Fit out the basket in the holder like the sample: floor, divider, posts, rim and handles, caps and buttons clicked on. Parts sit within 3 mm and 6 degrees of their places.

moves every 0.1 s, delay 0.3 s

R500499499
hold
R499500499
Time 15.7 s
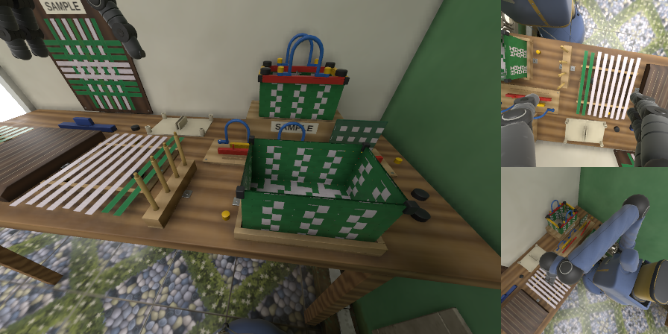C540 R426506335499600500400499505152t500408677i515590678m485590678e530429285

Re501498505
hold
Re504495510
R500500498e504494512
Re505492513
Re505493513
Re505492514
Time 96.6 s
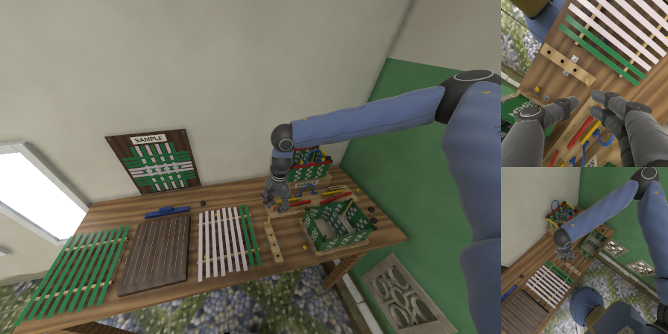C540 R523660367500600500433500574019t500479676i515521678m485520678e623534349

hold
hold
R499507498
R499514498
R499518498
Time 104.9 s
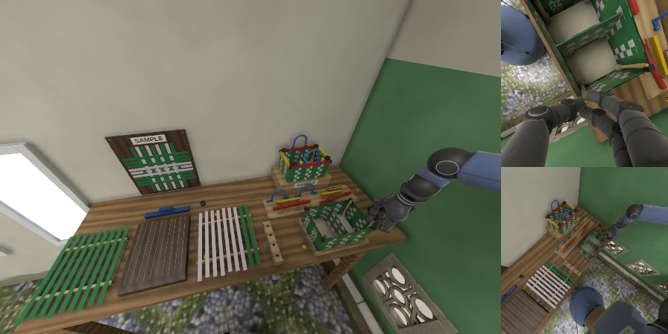C540 R632665348496599511533491594000t500490675i515511678m485502675e691551252

hold
hold
hold
hold
hold
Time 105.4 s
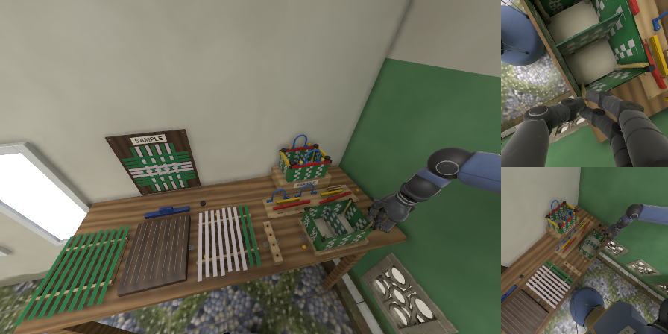C540 R632665348496599511533491594000t500490675i515511678m485501675e691551252

hold
R499498499
R499497499
R498497500499500498500
R498497500498500497500
R498498501
R499500500
R499501499
R499501498
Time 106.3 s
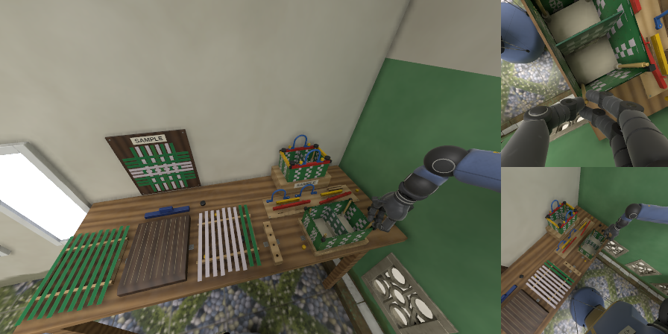C540 R632664348498600509532492594000t500490675i515511678m485501675e690550254

R499501499
R499502499
hold
hold
hold
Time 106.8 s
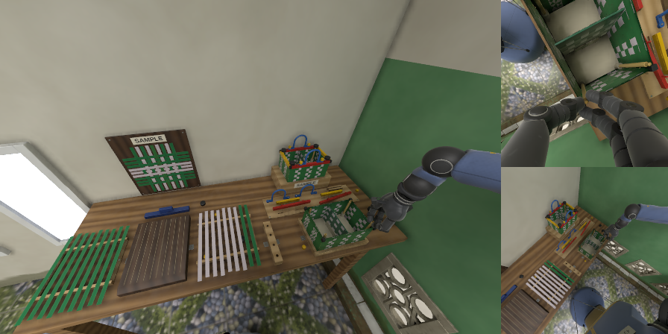C540 R632665348498600509532492594000t500490675i515511678m485501675e690550255

R498498499t500509496i500485493m500495498
Rt500503499i500495498m500498499
Rt500499500i500501500m500501500
R499496499t500498500i500502500m500502500
R499488500501499499500t500497500i500503500m500504500
R497480503501498499500t500496500i500503500m500505500
R492478513500496500500t500491501i500507500m500513502
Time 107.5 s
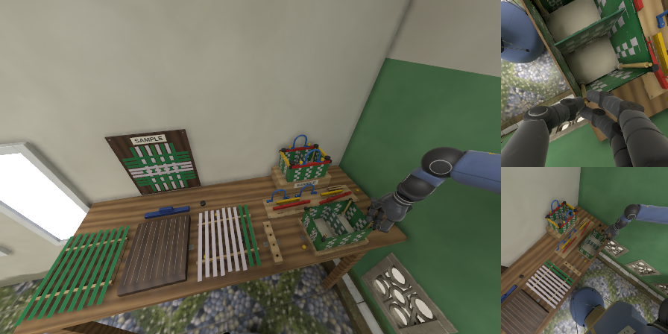C540 R632666348498600509532492594000t500488676i515513678m485502675e690550255

R487482525499494500500t500493501i500505500m500513503
R482490537498491499500m500511503e488482545
R478497543498489499500m500506502e483481554
R477501546498488499500m500504501e479484557
R477504545499487499500e478488553
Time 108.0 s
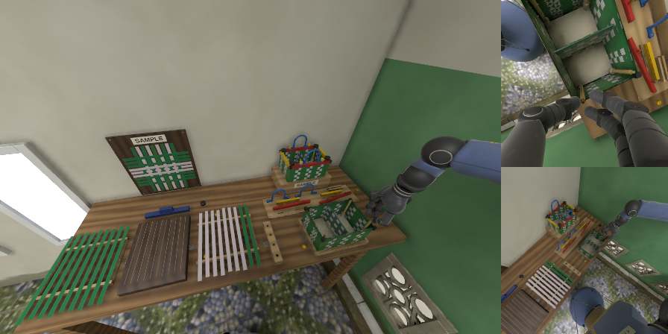C540 R630658354498600509527492596013t500481676i515519678m485513676e689547261

R477506545499486499500
R478508544499487499500
R478513543499487499500
R479518542500487499500e471503548
R481524538500487499500e470504545
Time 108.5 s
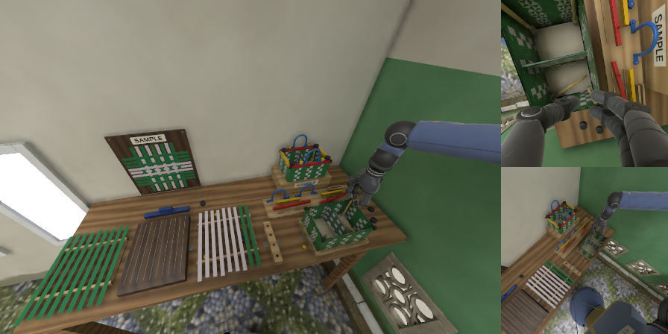C540 R619659377498600505505495600018t500479677i515520678m485520678e678538290

R483529534500487499500
R486533526500488499500
R490534519500490499500
R494532510500492499500
R496528505500494500500e489515514
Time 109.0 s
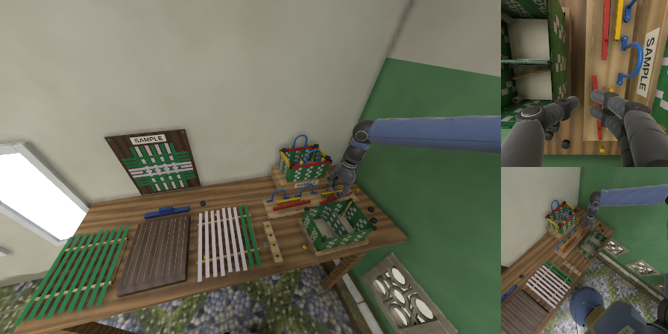C540 R609671399499600501481498598018t500479677i515520678m485520678e663539314

R498520502501496500500
R499514500501497500500
R499507498
hold
R499499499
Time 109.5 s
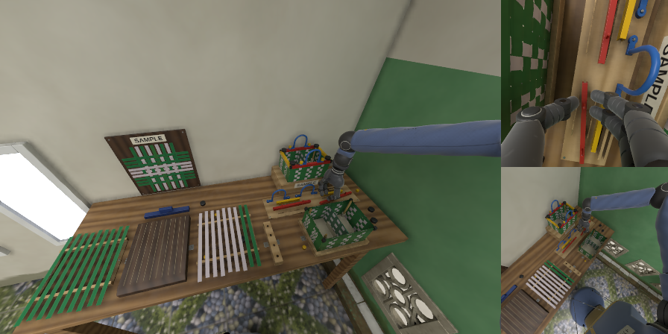C540 R606687405500600500468500595018t500479677i515520678m485520678e655547324

hold
hold
hold
R500506497500500499500t500496500i500503500m500503500
R501513495
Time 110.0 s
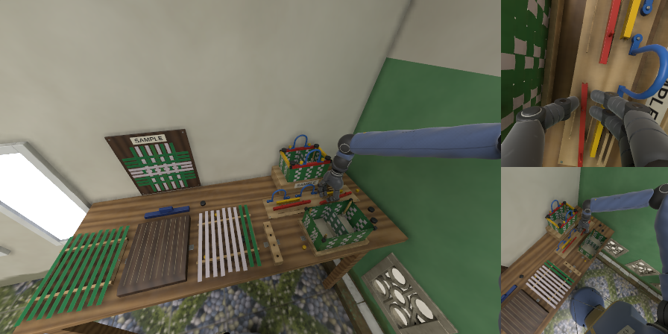C540 R606690405500600501467499594018t500479677i515520678m485520678e655548325

R501517495t500497500
R500515498500500500500
R499512499
R499509499e495505505
R499504499e497503503
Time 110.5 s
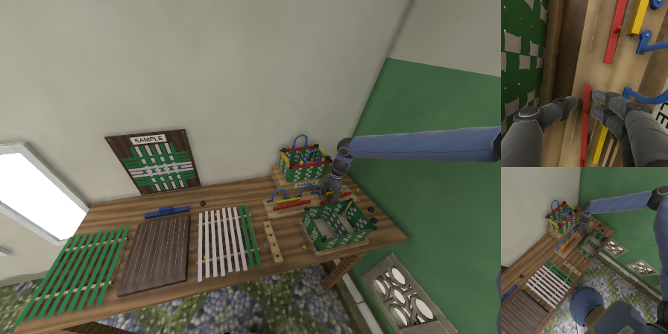C540 R607695404500600500467500594024t500476677i515522678m485522678e654552325

hold
hold
hold
Rt500504500i500495500m500495500
R499499500t500505500
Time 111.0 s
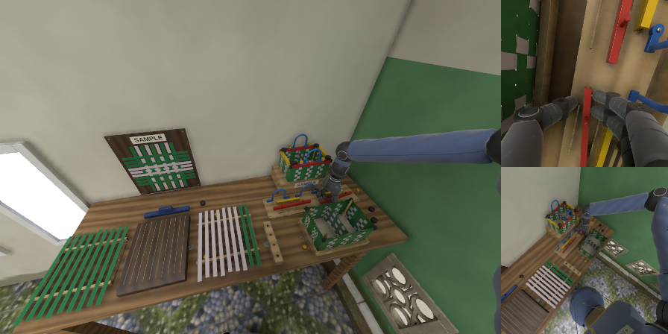C540 R607698404500600500467500594024t500476677i515523678m485523678e654552326

Rt500505500i500494500m500494500
Rt500505500i500494500m500494500
Rt500505500i500494500m500494500
Rt500505500i500494500m500494500
Rt500501500i500499500m500498500
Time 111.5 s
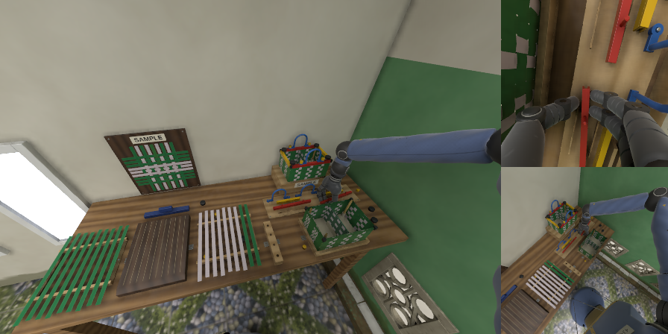C540 R607698404500600500467500594016t500480677i515518678m485518678e653552326

Rt500507497i500494497m500494497
Rt500515493i500489495m500488495
Rt500520490i500485493m500484493
hold
Ri500485493
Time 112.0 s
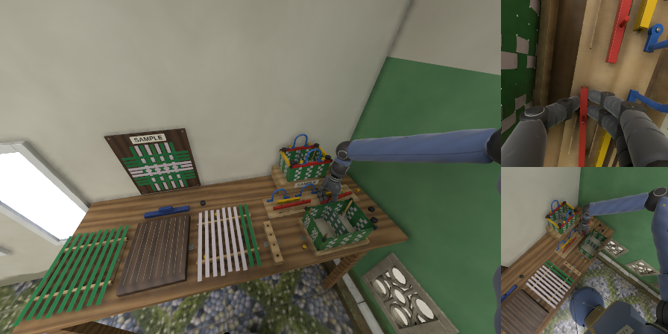C540 R607698404500600500467500594009t500483677i515514678m485514679e654552326

R498497499t500518492m500484493
R498493499i500485494
R499489500
R500486500
R499485499
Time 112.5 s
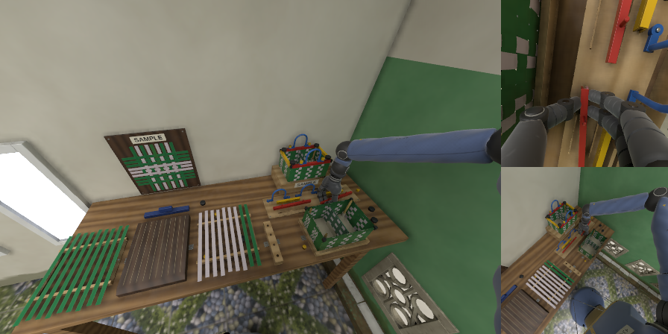C540 R607697404500600500467500594007t500484676i515514678m485514678e654552326

R499489499
hold
R499498499
hold
R498496499
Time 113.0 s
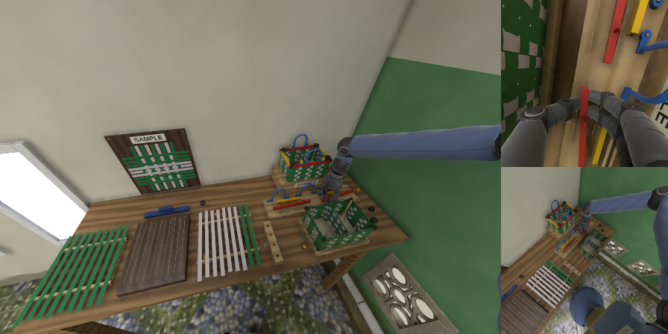C540 R607693404500600500467500594007t500484676i515514678m485514678e655549325

R498488498
R496477496500501500500
R491467491500502500500e504483494
R485461486500503500500
R478461480500503499500
R472463476501504499500
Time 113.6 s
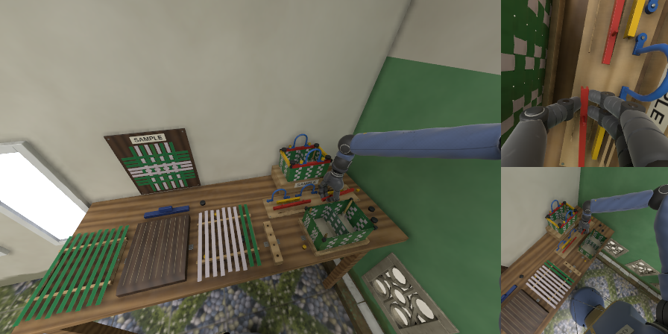C540 R606688404500600500467500594007t500484676i515514678m485514678e656548324

R469468473501504500500
R468472471500504500500e503488495
R467475469500504500500e498487499
R466477470500504500500
R468481472500503500500
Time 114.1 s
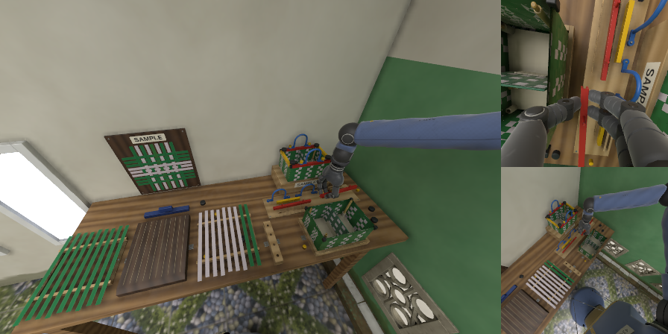C540 R595670394501600502473498596007t500484676i515514678m485514678e659538319

R471484475499503500500
R477494479499502500500
R482502484500502500500
R488508490
R495510495
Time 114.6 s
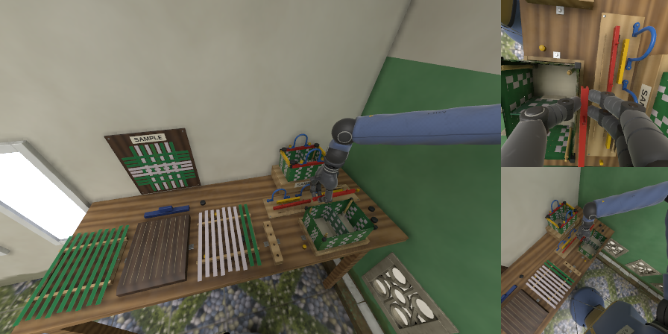C540 R579659380501600503479497598007t500484676i515514678m485514678e658533319

R498507498
hold
hold
hold
R500499499499500501500
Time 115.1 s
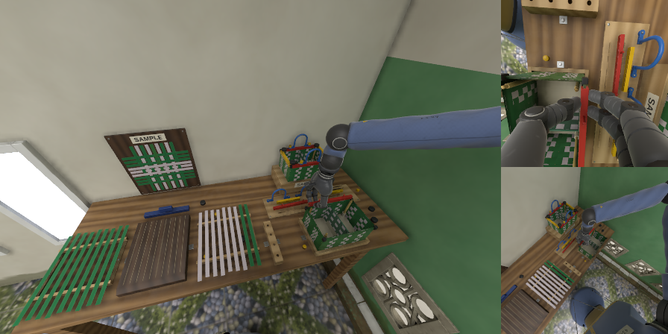C540 R574663375501600503481497598007t500484676i515514678m485514678e657535321

R501501499
R502503500499500502500e504502496
R500503500500500501500
R499502499
R499502498
R499501499
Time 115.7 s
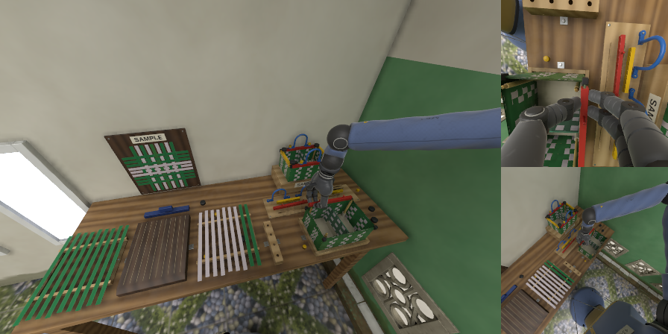C540 R574664375499600502481498598007t500484676i515514678m485514678e658536320

R498500499
R497501498
R497502498
R498503499
R499503499
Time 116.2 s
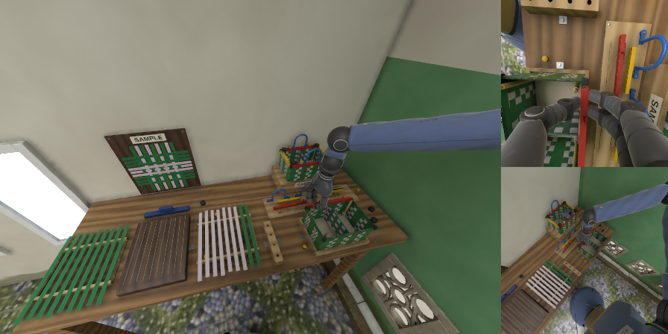C540 R574666375499600502481498598007t500484676i515514678m485514678e657536320

R499503499
R499502499
R499502499
R500503499
R500502499
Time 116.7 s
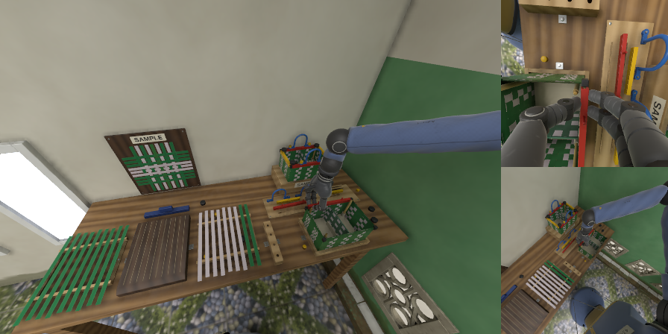C540 R574668375499600502481498598007t500484676i515514678m485514678e657538321

R499500499
hold
hold
R499499499
Rt500510496i500491496m500491496
Rt500501500i500499500m500499500
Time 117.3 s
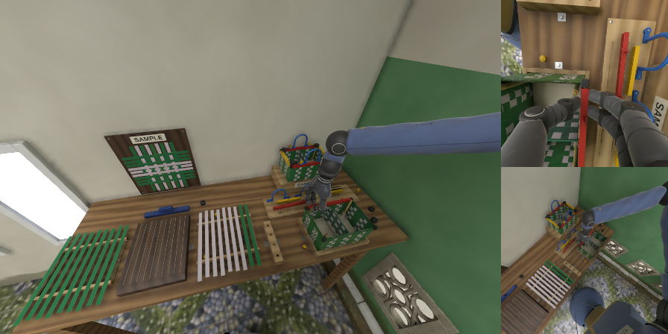C540 R574670375499600502481498598007t500484676i515514678m485514678e657539321

Rt500499500i500501500m500501500
Rt500498500i500503500m500503500
Rt500497500i500504500m500504500
Rt500493500i500508500m500508500
Rt500487500i500512500m500512500
Rt500490500
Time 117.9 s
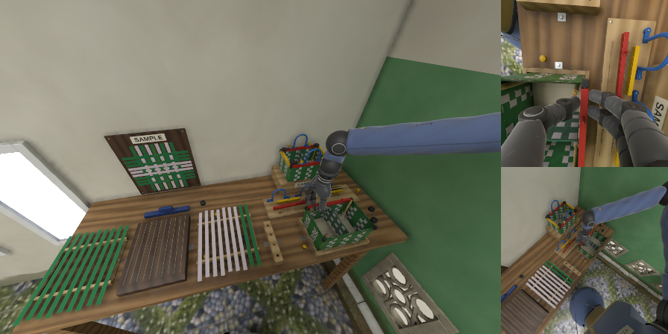C540 R574670375499600502481498598013t500481676i515517678m485517678e657539321

Rt500494500
hold
hold
hold
R499493499
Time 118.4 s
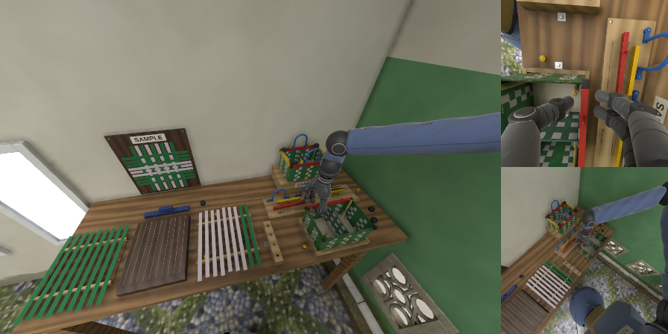C540 R574670375499600502481498598036t500470677i515528678m485529678e657539321

R499482499500498500500
R502472502501494501500
R507468507501488502500e509485486
R513474513501484502500e509487486
R518485519502482502500e509494487
R522496522502481502500
